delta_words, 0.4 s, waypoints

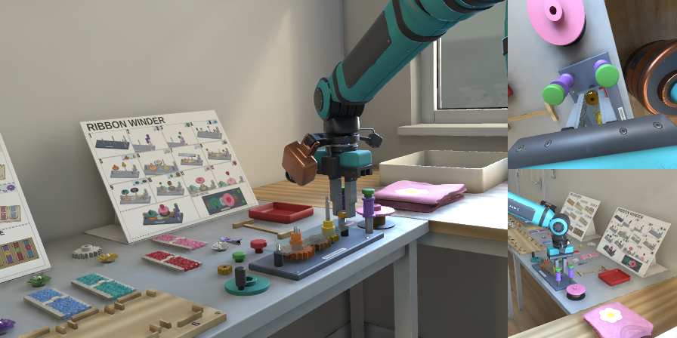R 167 246 1032, 0 100 0, 66 0 -75, 22. Camera 311, -1 15 99, 100 6 0

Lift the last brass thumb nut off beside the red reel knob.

R left 14 up 19 tipaway 0 close 22
